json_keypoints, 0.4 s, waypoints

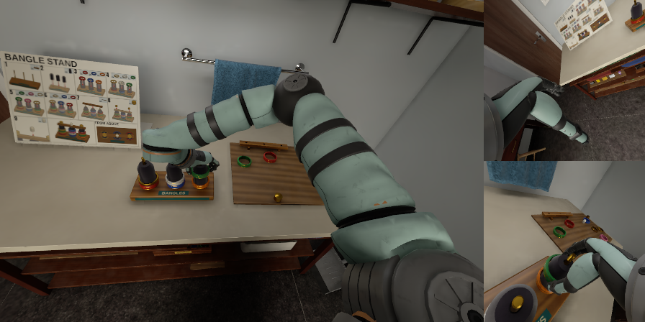R 572 -244 89, 27 -6 -96, -17 -98 2, 52, tips 13 8 105, 17 72 105, 4 73 105. L 337 401 305, 0 0 -100, -100 0 0, 81, tips 13 10 103, 18 -89 104, 3 -90 105. Base. Head -37 31. Camera 190 -53 520, 55 -51 -66, -58 -80 14
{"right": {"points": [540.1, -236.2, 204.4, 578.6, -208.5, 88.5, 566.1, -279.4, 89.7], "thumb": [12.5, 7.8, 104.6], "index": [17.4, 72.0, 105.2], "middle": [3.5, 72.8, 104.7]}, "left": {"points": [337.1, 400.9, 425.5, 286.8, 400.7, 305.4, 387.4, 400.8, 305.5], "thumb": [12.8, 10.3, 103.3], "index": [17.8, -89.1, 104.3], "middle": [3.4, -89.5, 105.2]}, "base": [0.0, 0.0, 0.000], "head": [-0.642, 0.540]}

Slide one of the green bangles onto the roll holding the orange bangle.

{"right": {"points": [539.5, -236.6, 171.3, 576.7, -216.2, 55.5, 566.9, -272.1, 56.4], "thumb": [14.4, 26.5, 102.5], "index": [16.8, 55.9, 103.2], "middle": [3.3, 71.6, 105.1]}, "left": {"points": [336.9, 400.2, 425.7, 286.4, 400.2, 305.8, 387.0, 400.3, 305.7]}, "base": [-0.5, 0.5, -0.001], "head": [-0.640, 0.541]}
